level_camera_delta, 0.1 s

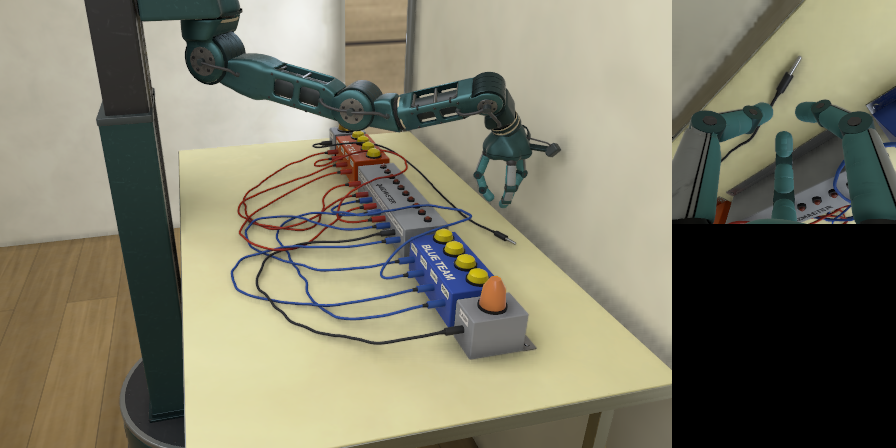R 347 539 1196, 0 100 0, -85 0 -52, 27, tips 0 -21 152, 19 11 153, -19 11 152. Base. Camera 1417, 0 45 89, 100 1 0

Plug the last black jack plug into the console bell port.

R500521500500500500501t500499500i500500500m499500500 B500500500
